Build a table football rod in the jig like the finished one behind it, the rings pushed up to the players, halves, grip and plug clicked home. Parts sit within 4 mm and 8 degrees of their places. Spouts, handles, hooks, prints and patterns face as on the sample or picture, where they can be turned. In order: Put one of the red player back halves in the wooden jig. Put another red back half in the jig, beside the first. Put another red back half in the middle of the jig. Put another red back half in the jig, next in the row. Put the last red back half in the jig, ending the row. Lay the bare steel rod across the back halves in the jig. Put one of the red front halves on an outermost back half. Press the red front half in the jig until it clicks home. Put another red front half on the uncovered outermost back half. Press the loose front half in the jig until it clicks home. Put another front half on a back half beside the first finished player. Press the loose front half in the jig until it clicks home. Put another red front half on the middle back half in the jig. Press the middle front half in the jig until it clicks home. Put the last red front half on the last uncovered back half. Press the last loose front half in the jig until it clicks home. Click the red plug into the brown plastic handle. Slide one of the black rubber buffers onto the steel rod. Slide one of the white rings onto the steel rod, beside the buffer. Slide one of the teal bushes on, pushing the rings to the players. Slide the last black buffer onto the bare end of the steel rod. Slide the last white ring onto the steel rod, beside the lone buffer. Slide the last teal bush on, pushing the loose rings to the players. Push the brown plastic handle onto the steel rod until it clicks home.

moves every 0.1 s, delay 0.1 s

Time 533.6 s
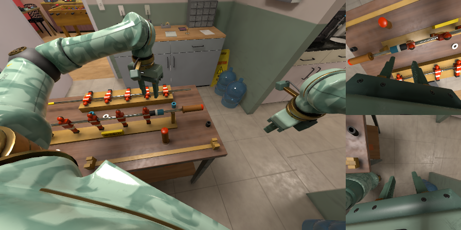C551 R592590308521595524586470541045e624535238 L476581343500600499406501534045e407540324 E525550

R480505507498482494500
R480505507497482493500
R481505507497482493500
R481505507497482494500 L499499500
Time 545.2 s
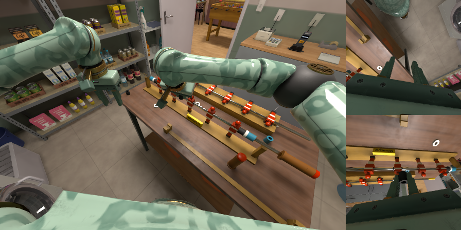C551 R510583344520585549408500539020e568541299 L441581330501600500400501503045e382540290 E507550

Re490539495
Re488537493
R506500498501501501500e497529493
R516500495503503504500e514516494
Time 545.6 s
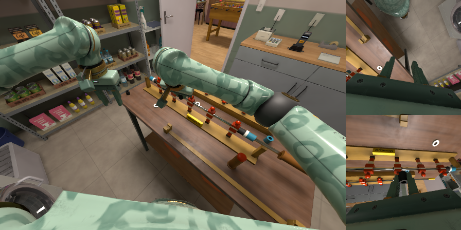C551 R510583344520585548408500539020e565558297 L441580330501600500400501503045e382540290 E507550

R528501492504506507500e532511492
R539501490505509511500e544513487
R547502488505510513500e551517481
R551502487505510514500e552519475
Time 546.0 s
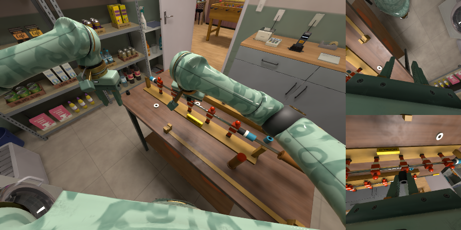C551 R521583341516584552412488546020e576565293 L441581330501600500400501503045e382540290 E507550

R552502486504511514500e550520469
R552502486504511514500e547520463
R551502486504511514500e545518458
R552502486503511515500e543515453
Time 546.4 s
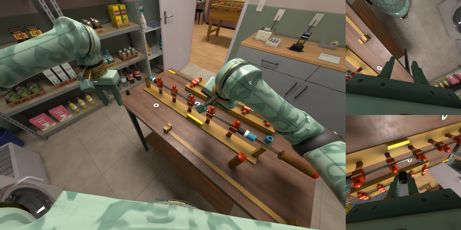C551 R543584335506582556425467557020e598574280 L441580330501600499400501503045e382540290 E507550

R552502487503510515500e541511450
R551502487503510515500e538507446
R551502486502510515500e535502443
R552501486502510515500e531496440
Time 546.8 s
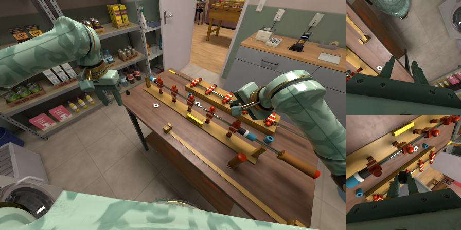C551 R565585329496580560444448565020e615579258 L441581329501600499400501503045e382540290 E507550

R551502486502510515500e527492440
R551501487501510516500e521490442
R551501487501509516500e512493447
R552500486501509516500e503500453
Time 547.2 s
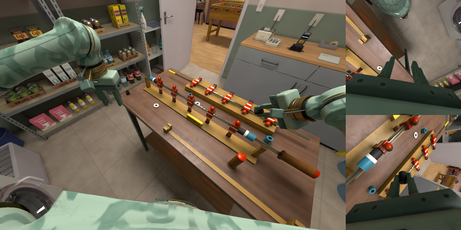C551 R584586324488577563464437569020e627576233 L441581330501600499400501503045e382540291 E507550

R552501486500510516500e496507463
R552502486499510516500e493511473
R551502486499509516500e493510480
R551502486498508516500e495506486
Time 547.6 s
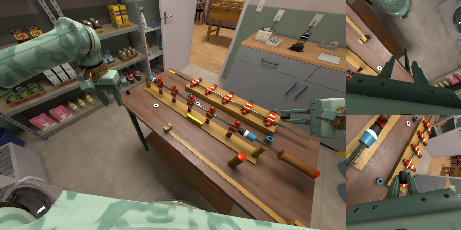C551 R609586317478571566493431572020e626578216 L441581330501600500400501503045e382540291 E507550

R551502486498508517500
R552502486498508517500
R551503486497508517500
R550503486497508517500
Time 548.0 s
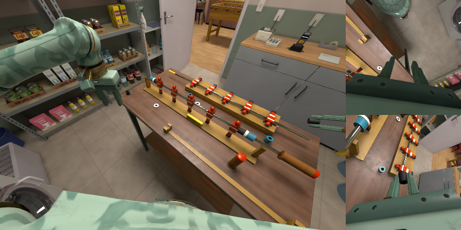C551 R631586311468566568519434573020e625579211 L441581330501600500400501503045e382540291 E507550

R546507487496508517500
R540513489496507517500
R532522491496507517500
R523530494495507517500
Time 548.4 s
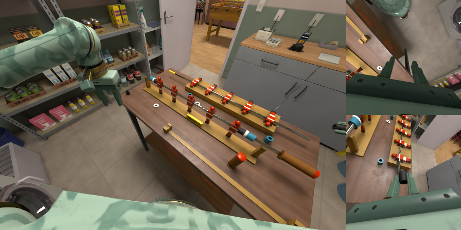C551 R651589306459560569543445572020e628574213 L441581330501600500400501503045e382540291 E507550

R513537496495506516500
R506542498495505515500
R501539499496504513500
R499528500497503509500
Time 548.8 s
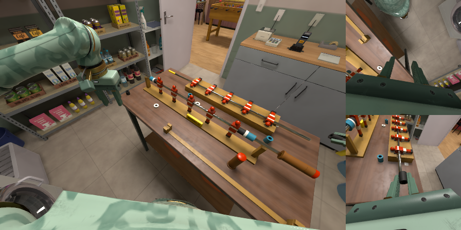C551 R658605303451553569560463571020e628575220 L441581330501600500400501503045e382540291 E507550

R499516500498502505500
R499506500
hold
hold
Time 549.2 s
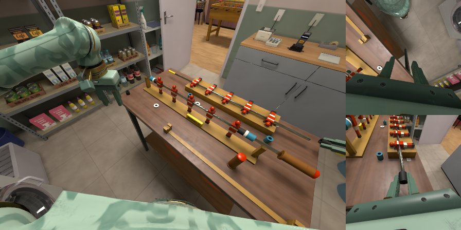C551 R658613304448550570566471570020e627577224 L441581330501600500400501503045e382540290 E507550

hold
R501508503499500499500
R500515506
R497515508500500499500
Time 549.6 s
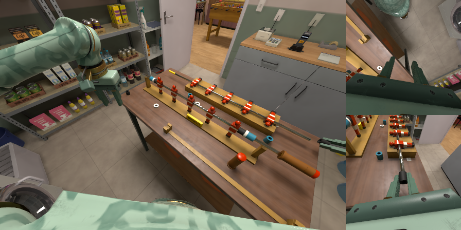C551 R658614304449551569566471570020e627577225 L441581330501600500400501503045e382540291 E507550

R495510508
R493504508500500499500
R492501508
R492500507
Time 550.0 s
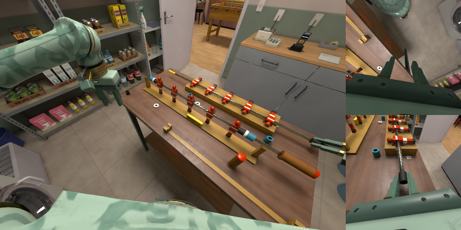C551 R656619308449551569565470570020e625579229 L441581330501600500400501503045e382540291 E507550

R491499507
R491499507
R491499507
R494499506501500500505
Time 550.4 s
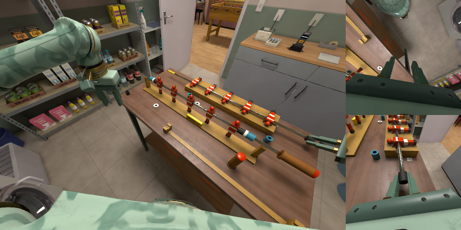C551 R653619310450552569565470570022e624581228 L441580330501600500400501503045e382540291 E507550

hold
hold
hold
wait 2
R491499507
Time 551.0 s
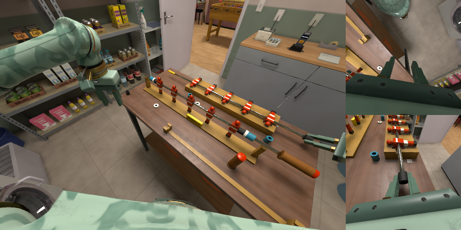C551 R652619311450552569565470570023e624581228 L441581330501600500400501503045e382540291 E507550

R484499513500500501500
R480500516
R479499517
R483499514
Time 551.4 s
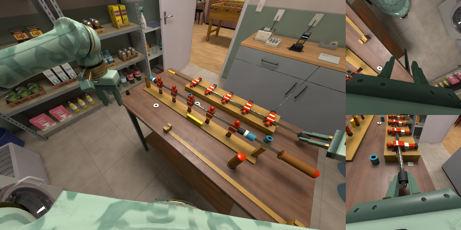C551 R648619315450552569565470570023e623583228 L441581330501600500400501503045e382540291 E507550

R488499509501500500517
R493499505
R496499503
hold
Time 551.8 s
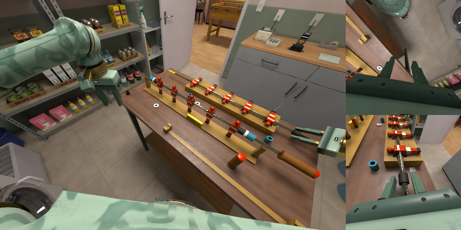C551 R643619319450552570565470569040e622585228 L441581330501600500400501503045e382540291 E507550

hold
hold
hold
hold
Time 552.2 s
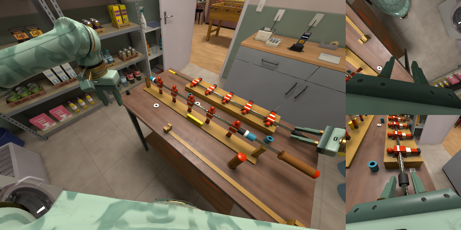C551 R643619319450551570565470569040e622585228 L441581330501600500400501503045e382540291 E507550

R499491497
R498481494
R497472493501498497500
R495469495503495493511
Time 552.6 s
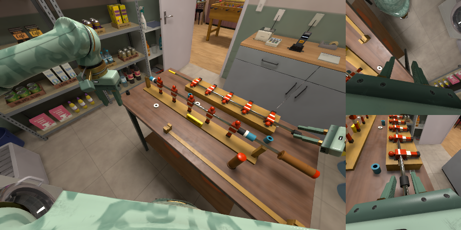C551 R642614318450552570565469570040e622584225 L441581330501600499400501503045e382540290 E507550

R489475502505492489500
R482483509507491486500
R477490514507490485500
R474493515507490485500
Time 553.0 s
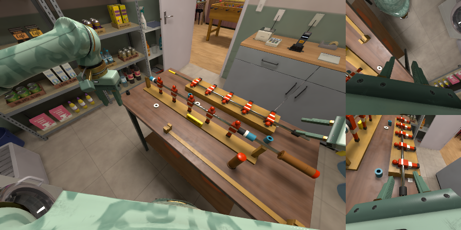C551 R637604320452555568550453573051e624582222 L441581330501600499400501503045e382540290 E507550

R472496516507490486500
R471497517507490485500
R470498518507490485500
R469498518507489486500
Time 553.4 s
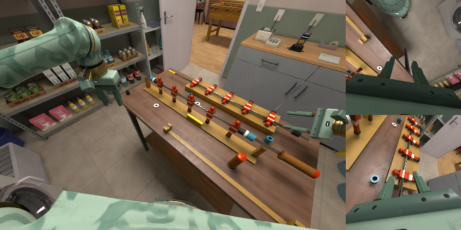C551 R625603327455559567526437573051e622585225 L441581330501600500400501503045e382540291 E507550

R469499518506489486500
R470499518506489486500
R469498518506489486500
R469498518506489486500
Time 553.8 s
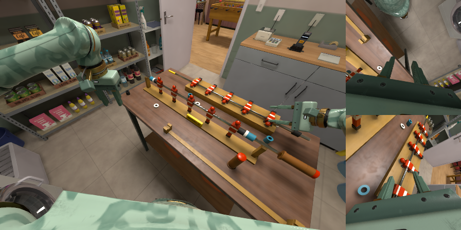C551 R612603335457563565499428570051e619588231 L441581330501600500400501503045e382540290 E507550

R469498518506489486500
R469499518506488486500e488506521
R470499517506488486500e487506523
R470498517505488486500
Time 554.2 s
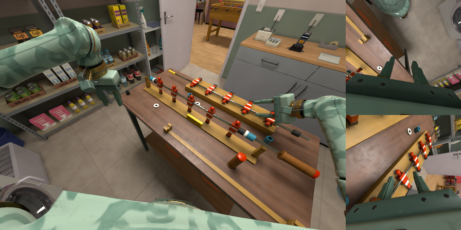C551 R598602344459566563472426561051e615590240 L441581330501600500400501503045e382540291 E507550

R469498518505488486500
R469498518505487487500
R469499518505487487500
R470498518505488487500
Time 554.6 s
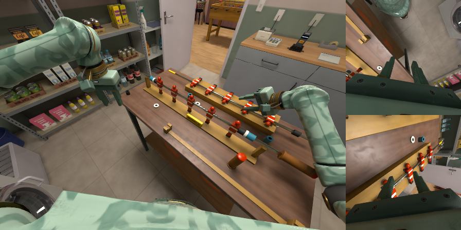C551 R585602352462570560447430548051e610590250 L441581330501600500400501503045e382540290 E507550

R470498517505488487500
R470499517505487487500e481499524
R469499518505486487500e480499525
R469498518504487487500e481496524
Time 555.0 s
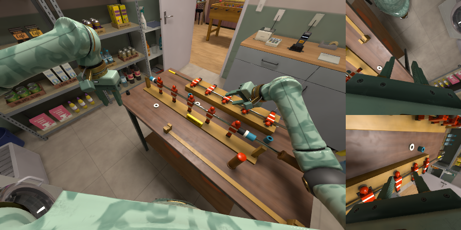C551 R572602360465573558426440531051e603590261 L441581330501600500400501503045e382540291 E507550

R470498517504487487500e481494524
R470498517504486487500
R469499517504486488500
R469499518504486488500
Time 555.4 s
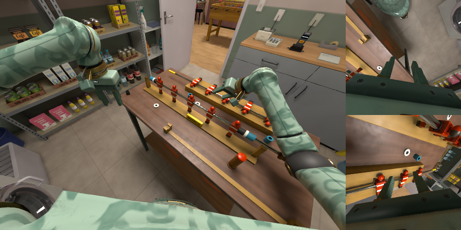C551 R559601368468577555411455511051e595587271 L441580330501600500400501503045e382540291 E507550

R471500517504486488500
R473501515504486488500
R476505513504486488500
R479510512503485488500
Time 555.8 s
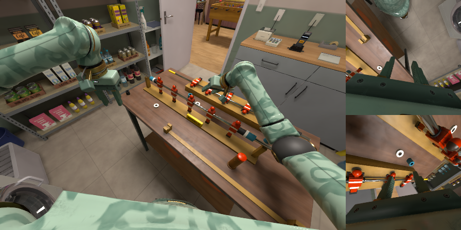C551 R547602375471580553405472489051e586582280 L441580330501600500400501503045e382540290 E507550

R482515510503485488500
R486518507503486489500
R490521505503486490500
R494522503503487490500
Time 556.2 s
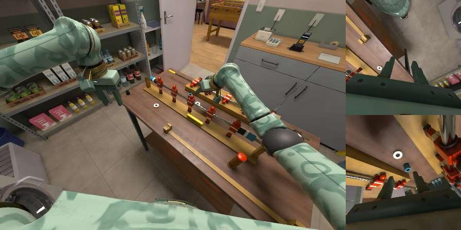C551 R540609379473583550406489467051e579579285 L441580330501600500400501503045e382540290 E507550

R498520501502489492500
R499514500501493495500
R500507499
R500502499500499499500
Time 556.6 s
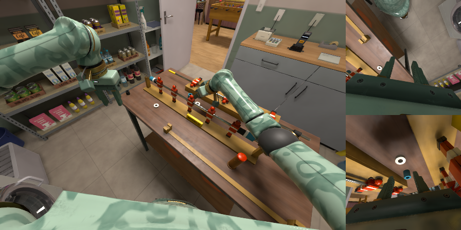C551 R538616380475584548411500454051e577579286 L441580330501600499400501503045e382540290 E507550

hold
hold
hold
R500509498
R501519497
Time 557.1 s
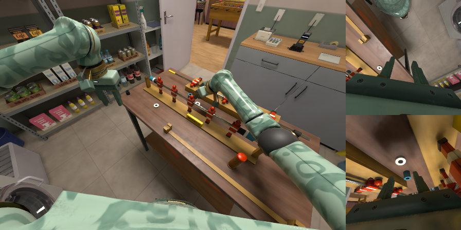C551 R538617380475584548411500454051e576579286 L441580330501600499400501503045e382540290 E507550

R501525497500500499500
R501524499500500499500
R500519499
R500510499
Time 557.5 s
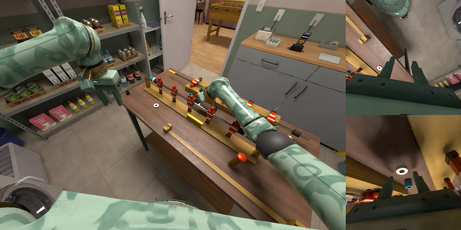C551 R539626379476585547411501454051e575582284 L441580330501600499400501503045e382540290 E507550

R500505499
hold
hold
R501505498499500500472
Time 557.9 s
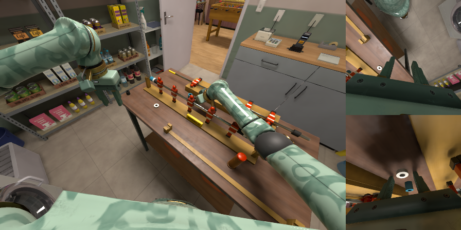C551 R539628380476584548411501454051e575582285 L441581330501600500400501503045e382540291 E507550

hold
hold
hold
hold
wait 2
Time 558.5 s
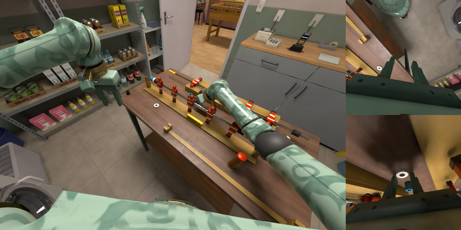C551 R539628380476584548411501454030e575583285 L441581330501600500400501503045e383540291 E507550

hold
hold
R501505498499500500491
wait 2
R501496498499501501500
R501486498498503502500
R503472500498507505500
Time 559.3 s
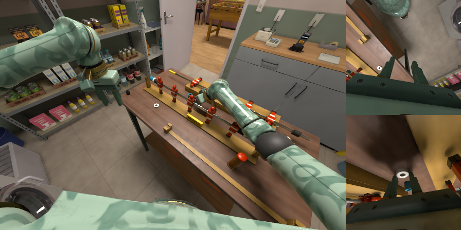C551 R539627379476585548411500455030e575583284 L441580329501600499400501503045e382540290 E507550

R502464499498511508500
R504465496498514510500e507499498
R509469494498515511500e509502495
R514475491497514511500
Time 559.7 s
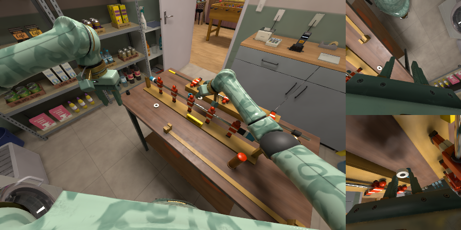C551 R540613378474583550405488471030e578581284 L441580330501600500400501503045e382540291 E507550

R519479488497514512500
R523485485497514512500
R527491483497514512500
R531496480496514512500
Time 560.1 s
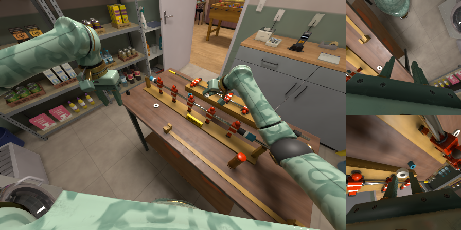C551 R549605373471580553405470492030e586584280 L441581330501600500400501503045e382540290 E507550

R534499478496514512500
R535500477496513512500
R535500478496513512500e522509473
R535500478496513513500e521508472
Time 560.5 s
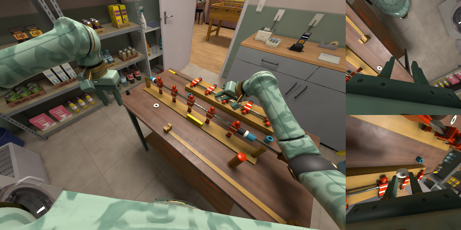C551 R563604363468577555413454514030e597588269 L441581330501600499400501503045e382540290 E507550

R535500477496513513500e521506472
R536500477496513512500
R535500478496513512500
R535500478495513513500
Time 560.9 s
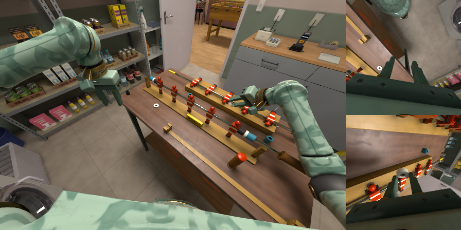C551 R579604353465574558427440533030e606590257 L441580330501600499400501503045e382540290 E507550

R535499477495512513500
R535499478495512513500
R535500478495512513500e513498473
R535500477495512513500
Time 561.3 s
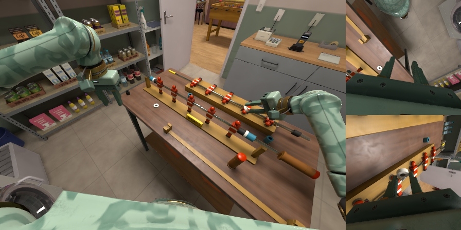C551 R594603344461570560448430549030e614589244 L441580330501600500400501503045e382540290 E507550

R535500477495512513500
R535499477495512514500
R535499478495512514500
R536500478494512513500
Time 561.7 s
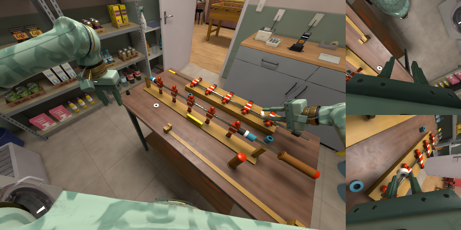C551 R609603334458566562474426561030e619587232 L441580330501600500400501503045e382540290 E507550

R535500477494511513500e506494481
R535500477494511514500
R535500477494511514500
R535500477494511514500
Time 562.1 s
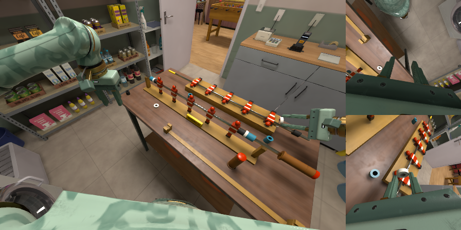C551 R624603324456563564500428570030e623584223 L441581330501600500400501503045e382540290 E507550

R535499478494510514500
R535499478494510514500
R535500477493510514500
R534501478493510514500
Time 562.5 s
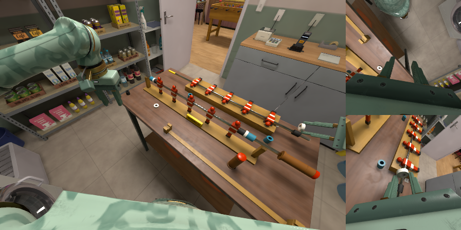C551 R639603314453558566526437574030e625580218 L441581330501600499400501503045e382540290 E507550

R532502479493510514500
R529506481493510514500
R525511484493509514500
R519516488494509514500
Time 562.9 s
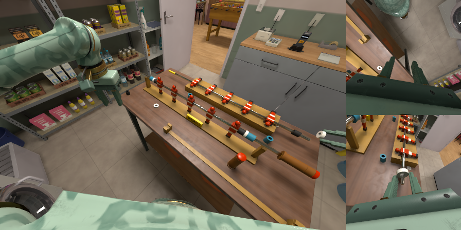C551 R652605305450555568549453574030e628575217 L441581330501600500400501503045e382540291 E507550

R514519492494508513500
R507518495495506510500
R503514498496504506500
R500508499
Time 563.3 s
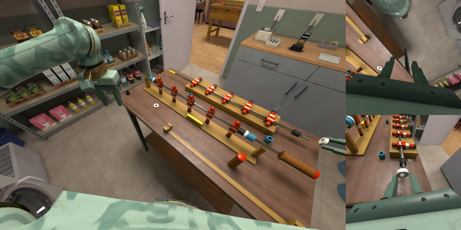C551 R658612302448551569563469571030e628575221 L441581330501600500400501503045e382540290 E507550

hold
R500500500500500500500
hold
hold
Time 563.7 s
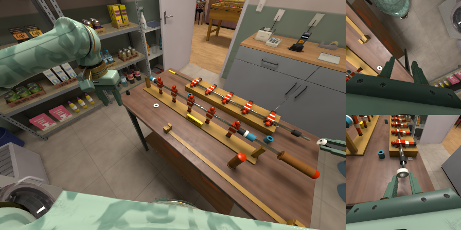C551 R658613302448551569564470570030e628575222 L441581330501600500400501503045e382540291 E507550

hold
R501506502502500501500
R502512506503500502500
R501515510503500503500
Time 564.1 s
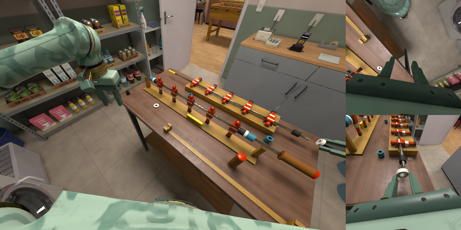C551 R658615303448549570565470570030e628576224 L441581330501600500400501503045e382540291 E507550

R499513510503499503500
R496508509
R494503507
R492500506
